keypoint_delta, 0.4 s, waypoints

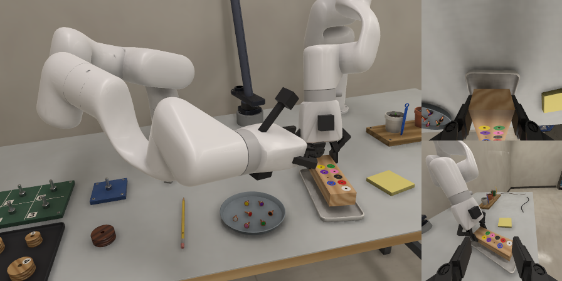R 155 289 572, 78 22 58, 57 14 -81, 65. L 250 424 733, 0 97 -26, 100 0 1, 56. Camera 482, -3 43 90, 100 8 0

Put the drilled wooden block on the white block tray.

R500500500487497519514503481 L499524501480499498523500499
